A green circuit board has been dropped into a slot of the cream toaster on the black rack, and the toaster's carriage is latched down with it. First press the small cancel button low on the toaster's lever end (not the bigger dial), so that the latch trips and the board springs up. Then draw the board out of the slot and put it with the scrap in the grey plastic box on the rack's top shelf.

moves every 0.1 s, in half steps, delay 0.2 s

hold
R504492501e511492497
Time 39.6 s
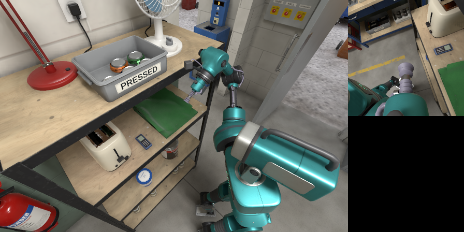C549 R508605361442565452438503578040e570621424

R508480500499500502500e529476493
R506476500e536464491
R496488499e525466492
R488502499501500498500e510482494
hold
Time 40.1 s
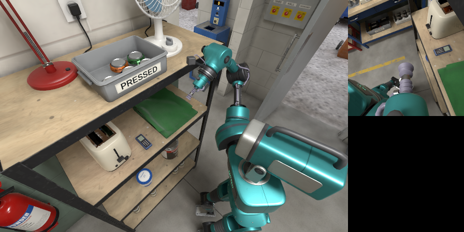C549 R509601361441564451438502578040e575616422

hold
R504498501500500500500
hold
R500498500
R503494497499500502500
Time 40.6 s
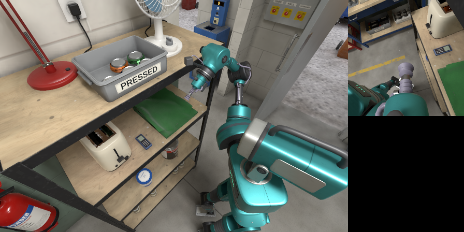C549 R508602361442566452438503578040e576614422

R510488492501498504500
R520480487502496507500e498500499
R528470483503494511500e494500500
R537464479503494513500e496498501
R548458476503492518500e498498499
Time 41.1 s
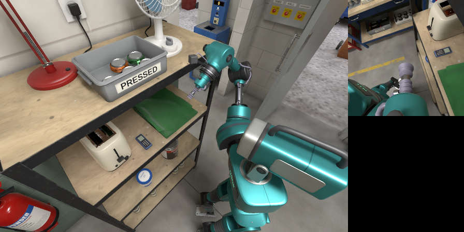C549 R511598359440564451436499577040e576613421

R557456474503490519500e499498498
R568454473502490521500e499498498
R578452472504488524500e499496498
R586456474503488526500e498496499
R595460478503488528500e498498499
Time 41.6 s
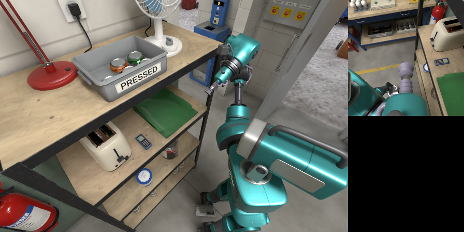C549 R526586352434554448431484571040e576613421

R602464484500488529500e498500499
R606472490498486529500e498502501
R609480497498486529500e499502502
R609488503498486529500e499502502
R606496508498486529500e499504502
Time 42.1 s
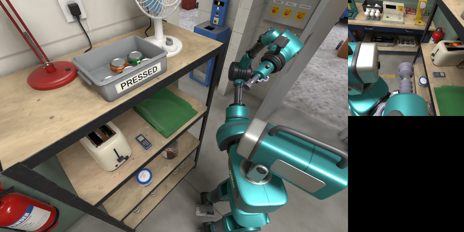C549 R554576347428535440431464563040e576612421

R602502513497488526500e499504502
R595510518496488524500e499504502
R588514520496488524500e499506504
R577516521496488522500e499506504
R566518522497490518500e499506504
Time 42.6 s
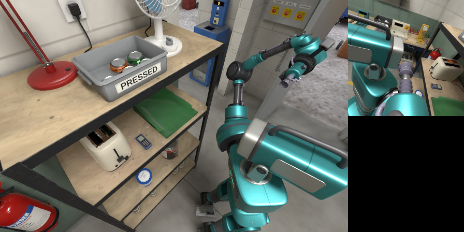C549 R582577351429515431435449556040e576613422

R554518521496492515500e499504502
R545518518496492514500e497504503
R533514515497494510500e498504501
R522510510498496506500e500502500
R511506505499498504500
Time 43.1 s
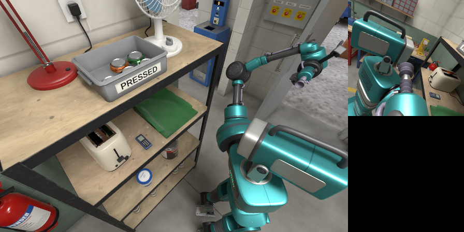C549 R598582356434501425439440553040e575615423

hold
hold
R500504500502500501500
R497528503507496506500e500528515
R494554507513494512500e498558529
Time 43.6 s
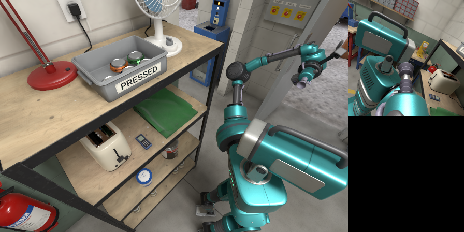C549 R600583357435499424440439552040e575615423

R494578513517494515500e501582534
R496594515519494515500e495592532
R491602516519496514500
R483598516518498511500
R472580513513502506500
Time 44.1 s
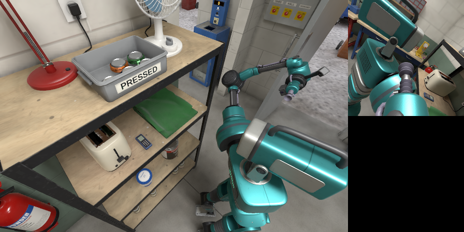C549 R599602360439502421446426540040e575632430

R458560509509504498500
R436534507505502489500
R414512510503498482500
R401500512502494478500e494586490
R397498511498490477500e500578485
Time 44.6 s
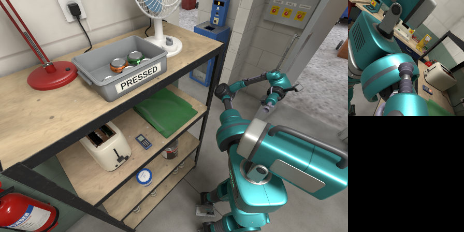C549 R586619363438509422446423534040e570656432

R395502511494488478500
R394508510491484479500
R395516506489482480500
R396522503487484480500
R397530499484484481500
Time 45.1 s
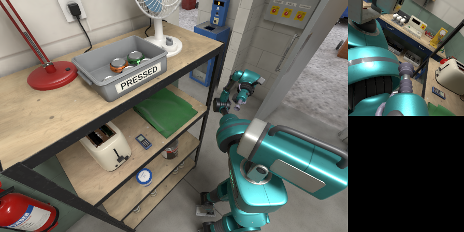C549 R558620366452518414427438528040e569677428

R400536495482486481500
R403542492479490480500e515534481
R404548488477492477500
R407554483475496477500
R410558480476502475500
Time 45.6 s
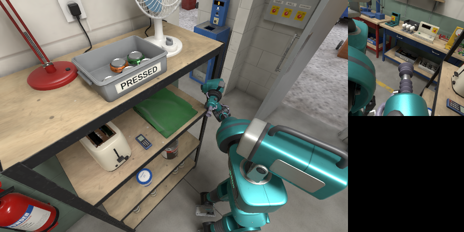C549 R531630365468509406413458525040e571689423

R414560474475508470500
R417564471475512468500
R419566470475518464500
R421566470476522460500e508506494
R422568473474526458500e505504497
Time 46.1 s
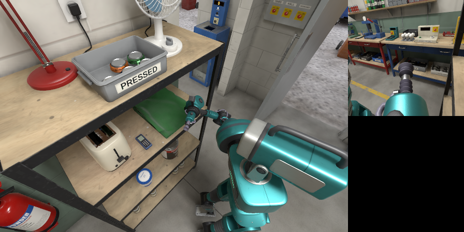C549 R507646358466494406407490535040e572696418

R423568477472532457500e503506497
R425568486469536460500e500508494
R429564495471540463500e497506495
R430568499470542467500e489508493
R430568499467542470500
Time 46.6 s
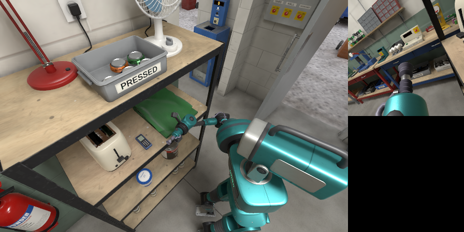C549 R487664351439487422424535554040e573699416

R424570496466544472500
R422570489467546476500e440514486
R419566478470546481500e425530465
R418558465474546482500e416546436
R415544456481548480500e410554405
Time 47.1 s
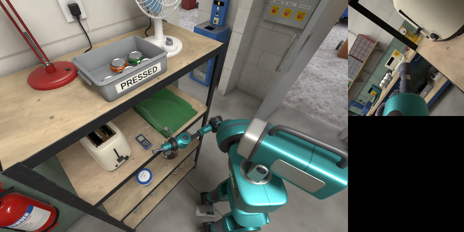C549 R467683349411486457460569560040e564704412

R412532449485548479500e408550381
R415524448488550476500
R420514451491552471500
R431508458495552465500
R443504466498550462500
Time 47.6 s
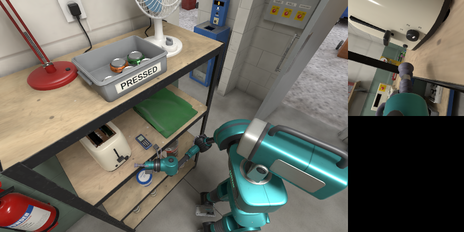C549 R444692336400500502501583556040e540717384

R456502478498546460500
R468502487498544460500
R480502497499536466500
R488500505501528475500
R494500507502516486500
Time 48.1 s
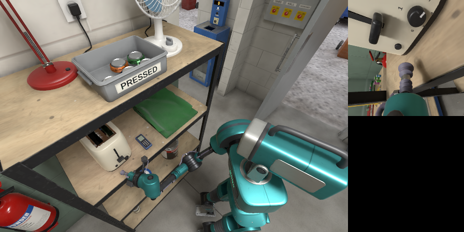C549 R432693328416534543551575542040e520710351

hold
hold
R488500513
R477502525
R477502525
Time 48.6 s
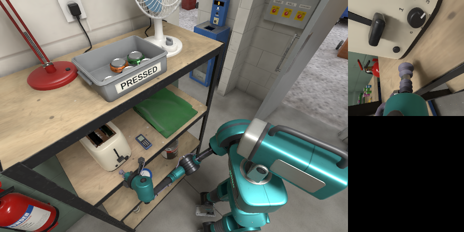C549 R430693329424541551562569537040e516706344

R480500519
R483500516
R486502515
R490500508
hold
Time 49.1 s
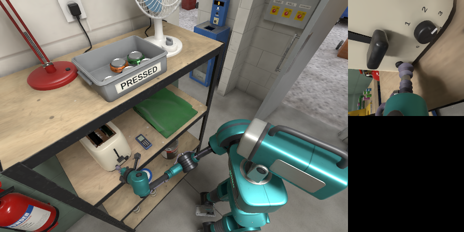C549 R425694335424541551562569537040e514704347

hold
hold
hold
hold
hold
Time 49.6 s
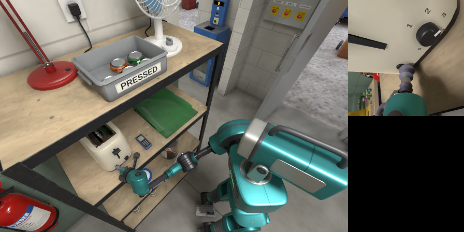C549 R424694336424540551561570537040e513703347

R518498488494494498500
R536492475489488495500
R547476471487484494500
R551456479485480494500
R549434495481474495500
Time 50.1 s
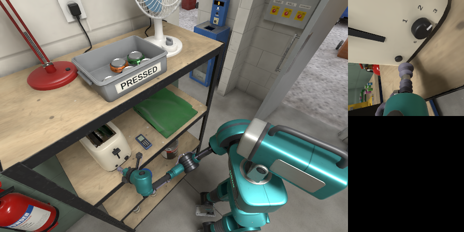C549 R429692332422545544561570537040e515706347

R543416510479472494500
R535410524479470494500
R524408534478470496500
R511408542477468500500
R499410549477466500500
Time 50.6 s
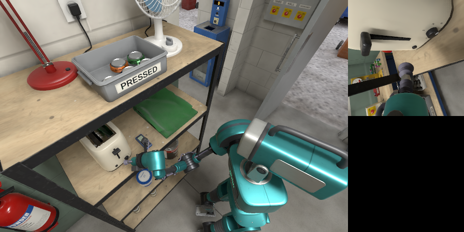C549 R441671334417554513554575538040e516706347

R482420559477466500500
R466432565479466502500
R449448571478466504500
R439460572476466504500
R432472573476466504500
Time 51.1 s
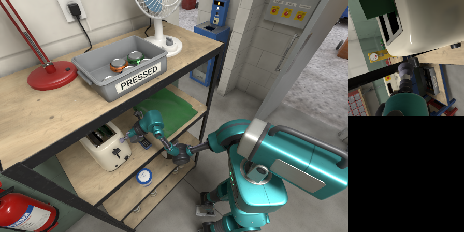C549 R436650350418551474541584537040e504693353

R429482572478468504500e476440551
R427492569478470506500e480434550
R430498566478472506500
R446500554482478505500
R463504536487486503500
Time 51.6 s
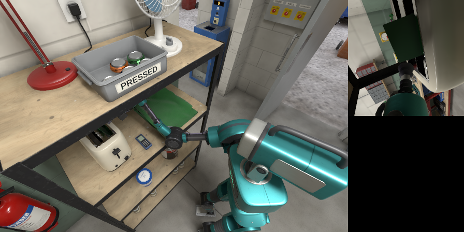C549 R418643369430538439526592528040e497676367

R481504518493494502500
hold
hold
hold
hold
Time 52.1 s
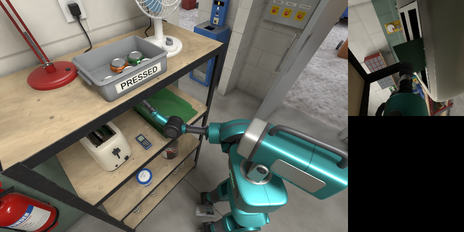C549 R411644376436531430521595523040e496664376

hold
R498502499
hold
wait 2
R487506486500500500460
R476514473498502499500
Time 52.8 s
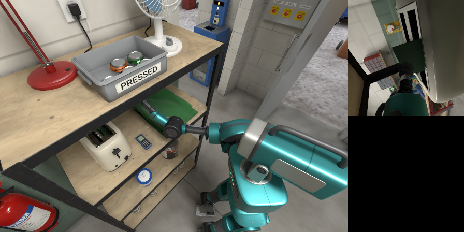C549 R411644376435531430521595523040e496664376

R472516467498502501500
R473514470499502502500
R479510478
R487508486
R494504492
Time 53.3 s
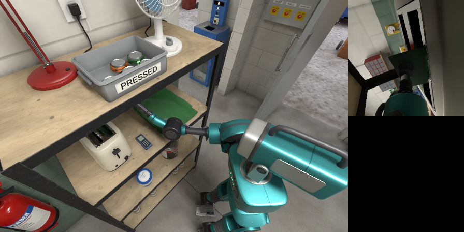C549 R405647369434530431521595522000e495663373

R497500497498500499500
R501496502493500504500
R506490508489498509500
R509488511486498513500
R509486511486498515500
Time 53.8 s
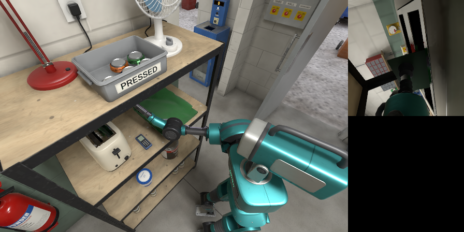C549 R404647368434526430519596519000e495663372

R509486511486498515500
R511484511484498512500
R512478509484496512500
R514468508486496513500
R516448500492498508500
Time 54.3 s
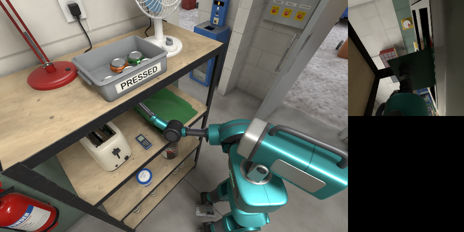C549 R407643371433508426506600506000e496668372

R517428490495500503500
R516424486e491468487
R513436489e491466489
R508462494
hold
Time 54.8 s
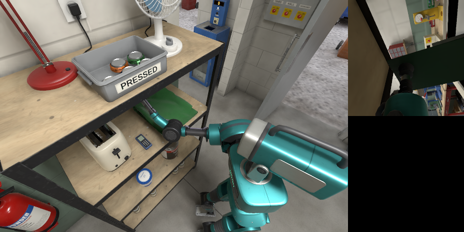C549 R411627370433500425501600500000e495664371

hold
hold
R511492484505510505500
R524486467510524509500
R544486446515536514500
R560490433516544517500
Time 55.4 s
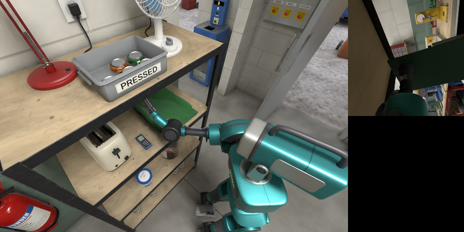C549 R412623368431500427499600501000e494664368

R571494428521548516500e527574416
R578496426523548513500e531560417
R580492429525548509500e531544432
R581488431527548507500e522532465
R582482435530548504500
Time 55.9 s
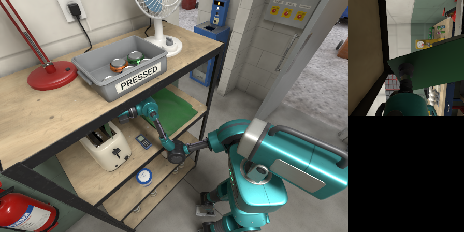C549 R429620351408499462491597521000e500684348

R581476437532546503500e495490486
R577458440535546501500e480458497
R568446448537548500500
R557426458535546499500
R546412467534542497500
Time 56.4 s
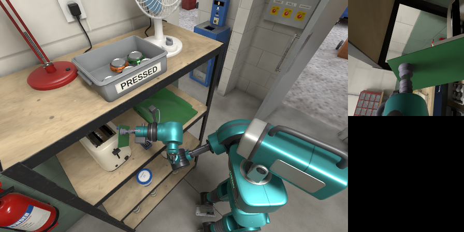C549 R452614333400499506502587550000e501684341

R534402482535536495500e483390471
R522398494531530492500
R509396505528524487500
R500394516527520485500
R492398531526516482500
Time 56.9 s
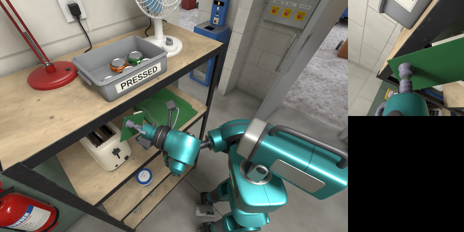C549 R463590326409495542528566569000e495656335

R488400542522512479500
R492404552519508474500
R494408559517506469500
R496420569513504466500
R493438579510502465500
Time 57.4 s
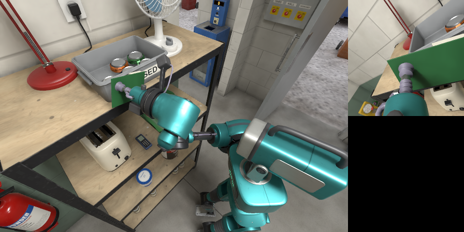C549 R462561335416502554550541576000e499625337

R484466589502500463500
R475494593495498464500
R466522592493498465500
R464540587490498468500
R465550575489498472500
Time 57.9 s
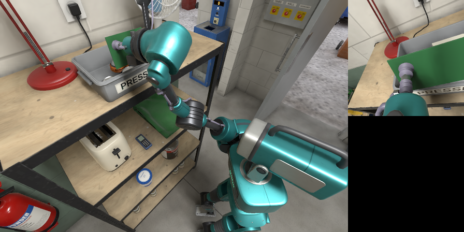C549 R459548357422528556562518577000e511603344

R473550559489498478500
R485532533493498488500
hold
hold
hold
